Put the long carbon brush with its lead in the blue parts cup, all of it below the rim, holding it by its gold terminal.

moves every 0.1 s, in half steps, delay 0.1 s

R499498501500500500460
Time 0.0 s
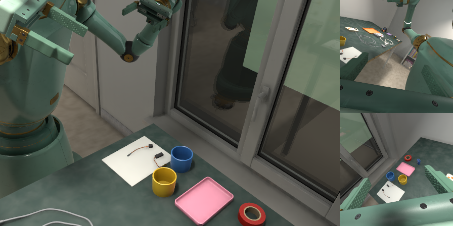C535 R459560384587550502502501400110e372587357 L475588503453507412414474544110e462644565

R503504503500500500460
R509514506499498501470 L499498501
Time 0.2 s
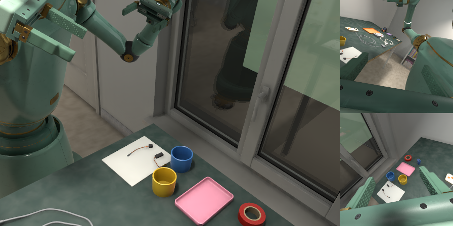C535 R459560384587550503503501400075e372586357 L475588503453507412414474544110e462643565

R518530510499496507500
R531546517499494510500
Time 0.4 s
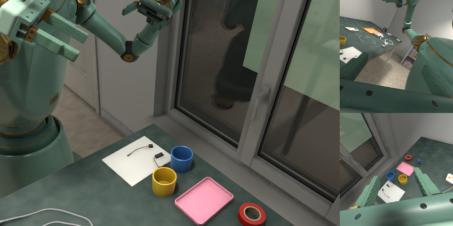C535 R460562385586551503504500400060e372587357 L475588503453507412414474544110e462643565

R544564524497492514500
R552580529496488518500
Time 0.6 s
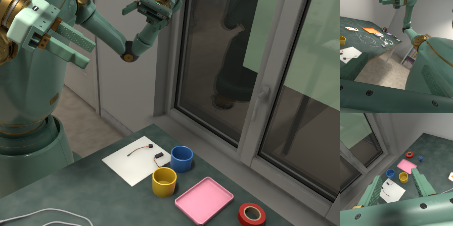C535 R464567387584555505506500400060e372586357 L475588503453507412414474544110e462643565

R558588532494484523500
R558588532493484524500
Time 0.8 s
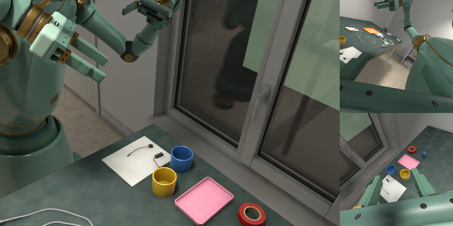C535 R470577390579561508511499401060e371580358 L475588503453507412414474544110e462643565

R558588532494484525500
R558588535494482525500
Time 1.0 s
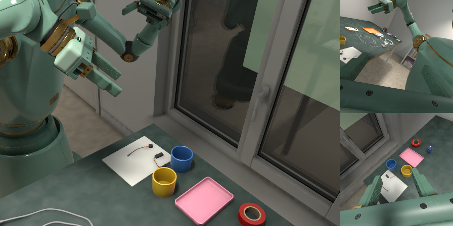C535 R476586393572569510516497401060e371569360 L475588503453507412414474544110e462643565

R558590535494480525500 L500500500
R557590534494482525500
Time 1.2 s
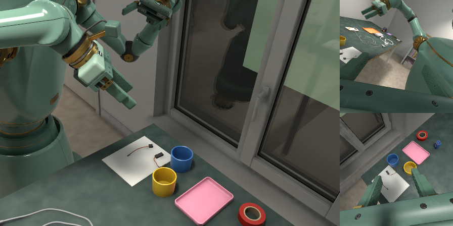C535 R482596396564576513523497403060e378559362 L475588503453507412414474544110e462643565

R555590532494482525500
R554592534494482523500
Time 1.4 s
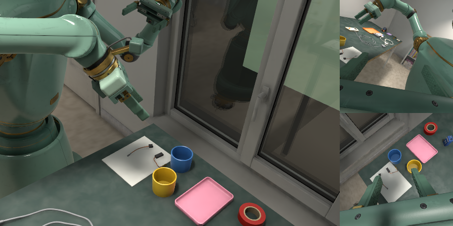C535 R488605399555582515529498404060e388552365 L475588503453507412414474544110e462643565

R551592534494484520500
R551592531496488518500
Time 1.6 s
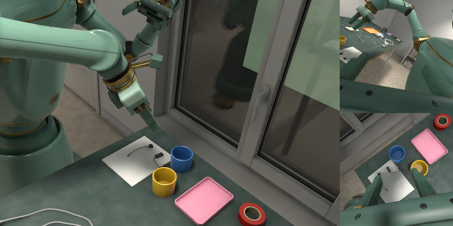C535 R494615402547587516535499406060e399550369 L475588503453507412414474544110e462643565

R544586527497490511500
R537576522500494506500
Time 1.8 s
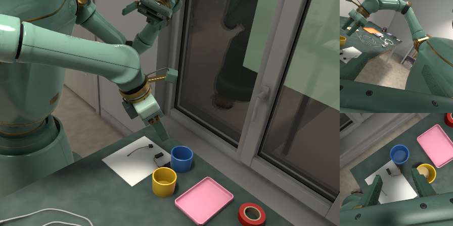C535 R499625405540590517539500408060e411551372 L475588503453507412414474544110e462643565

R526556517
R516536510
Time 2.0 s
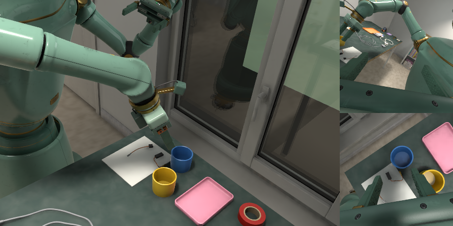C535 R503633407538591518540501409060e418553375 L475588503453507412414474544110e462643565

R507518504e510514499
R503506503499500499500
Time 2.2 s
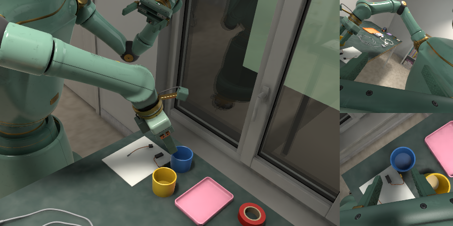C535 R504636408538591518540501409060e422555376 L475588503453507412414474544110e462643565

hold
hold
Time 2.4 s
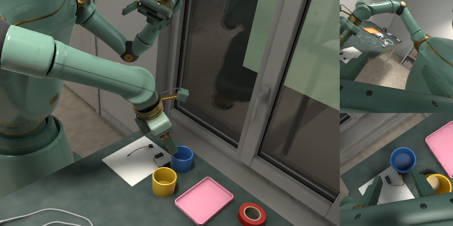C535 R504637408538591517540500409060e422556375 L475588503453507412414474544110e462643565

hold
R499498499
R499500499500500500460
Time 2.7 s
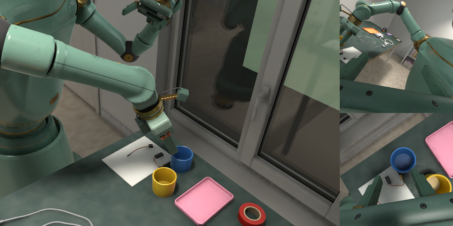C535 R504636408538591517540500409060e422556376 L475588503453507412414474544110e462643565

R493508496500502500460
R490522493500504500460
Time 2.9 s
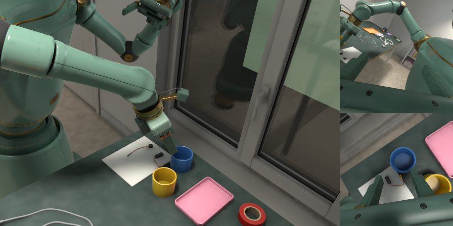C535 R504637408538591517540500408040e422556375 L475588503453507412414474544110e462643565

R489542489500508500490
R490560487500510500500
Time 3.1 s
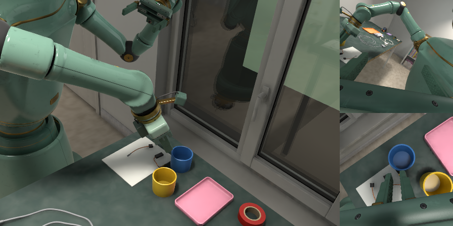C535 R503640407539591516539500408015e422557375 L475588503453507412414474544110e462643565

R499562493
R504552499e521534498
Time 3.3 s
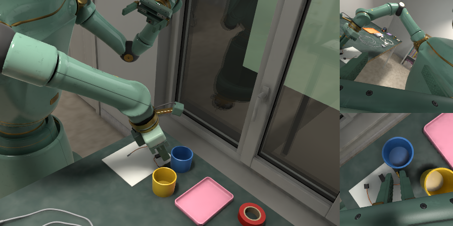C535 R502647405539591515535500406015e423558375 L475588503453507412414474544110e462643565

R506534503e511530494
R503520503e507522493
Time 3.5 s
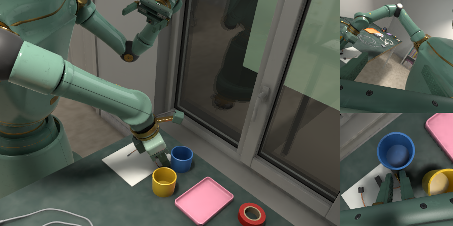C535 R503652406539591515535500406015e425561375 L475588503453507412414474544110e462643565

R501508501
R500504500500502500500
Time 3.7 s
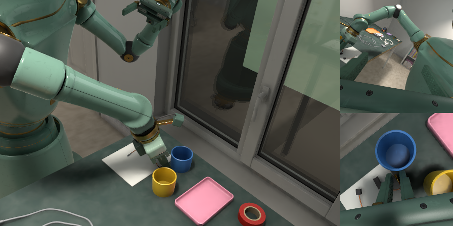C535 R503653406539591515535500406015e426564374 L475588503453507412414474544110e462644565

hold
R500504500500500500500
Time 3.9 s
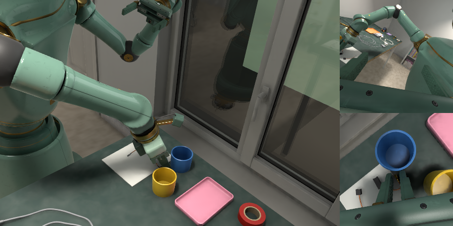C535 R503653406539591514534500406015e426564374 L475588503453507412414474544110e462643565

R500504500500500500497
hold
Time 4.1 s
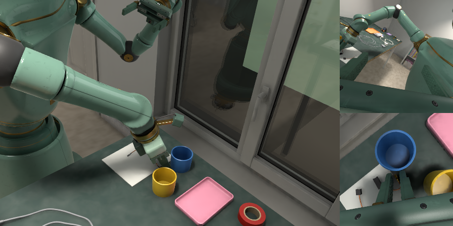C535 R503653406539591515535500406014e426564374 L475588503453507412414474544110e462643565

R500504500500500500497
hold
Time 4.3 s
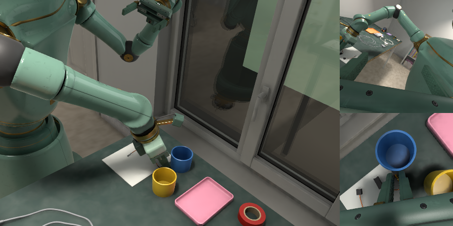C535 R503653406540591515535500406008e426564374 L475588503453507412414474544110e462643565

R499504499500500500497
hold
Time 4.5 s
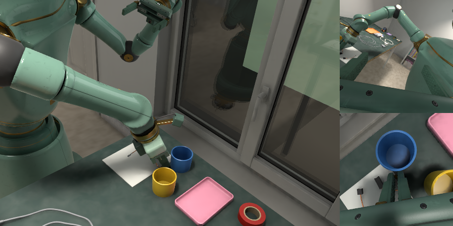C535 R503653406540591515535500406003e426564374 L475588503453507412414474544110e462643565

R499504499
hold
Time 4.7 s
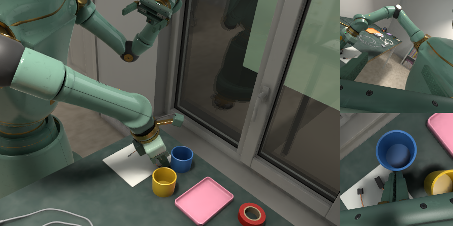C535 R503653406540591515535500406003e426564374 L475588503453507412414474544110e462643565

hold
R499496501
R497486503500500500500
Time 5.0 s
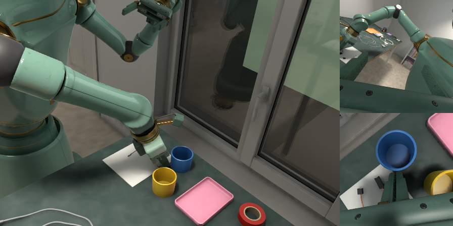C535 R503653406540591515535500406003e426564374 L475588503453507412414474544110e462643565

R496470504
R496456504
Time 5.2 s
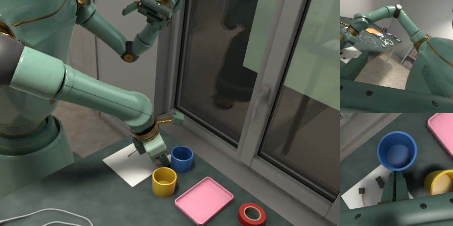C535 R503652406540591515535500406003e426564374 L475588503453507412414474544110e462643565

R497444506500504500500
R497432508500508500500
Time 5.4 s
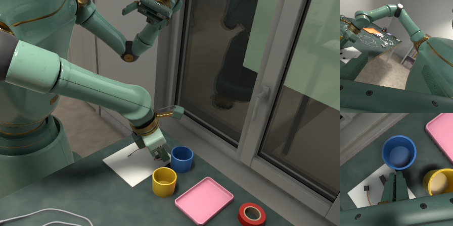C535 R503647407540590515534500406003e424561374 L475588503453507412414474544110e462643565

R499420510500516503500
R504414507499522504500e490466513
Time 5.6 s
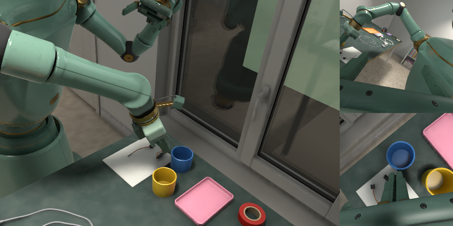C535 R503639408540591513531500405003e422558375 L475588503453507412414474544110e462643565

R517416506499526504500e497474514
R528422503500528506500e511482520
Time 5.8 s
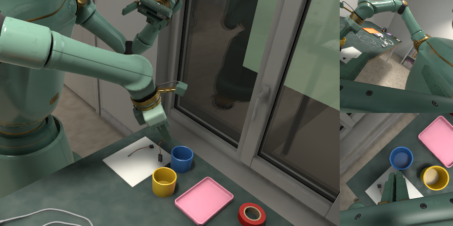C535 R504630408540591509522500402003e421553376 L475588503453507412414474544110e462643565

R544438498500526506500e527498521
R554460494499520504500e537514520
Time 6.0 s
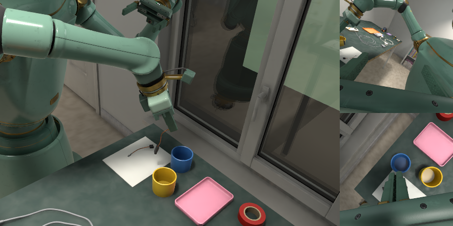C535 R507622408539592505512501401003e422551378 L475588503453507412414474544110e462643565

R552480493499514501500e538520518
R544494493500510500500e533520515
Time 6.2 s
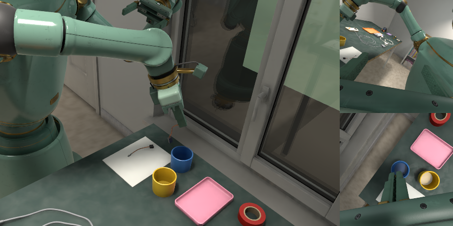C535 R513619407538593502505500400003e426553380 L475588503453507412414474544110e462643565

R530500493e523518508
R517502497
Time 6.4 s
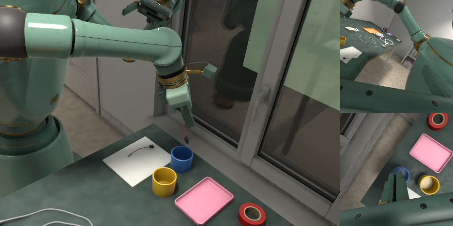C535 R518618406538593501502500400003e429555382 L475588503453507412414474544110e462643565

R507500499
hold
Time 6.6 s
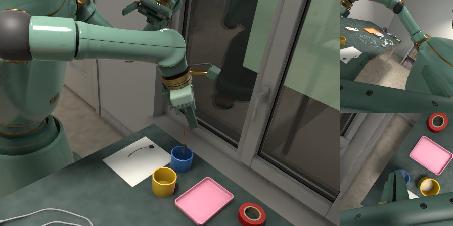C535 R519619406538593501502500400003e431556382 L475588503453507412414474544110e462643565

hold
hold
